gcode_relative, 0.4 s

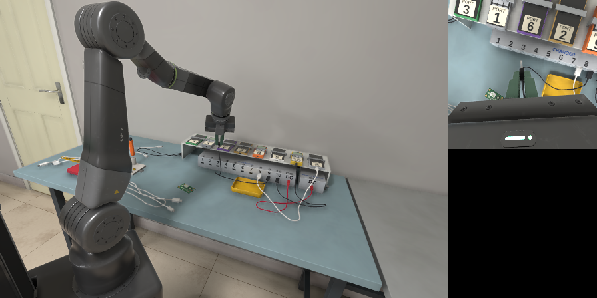R 544 155 178, 23 31 -92, 80 -60 0, 8. Base. Camera 44 -508 505, 57 72 -40, 80 -60 5

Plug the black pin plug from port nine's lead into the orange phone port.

G91 G1 X29.3 Y-37.3 Z-3.2 A0.0 B-0.3 C-6.0 S0.0
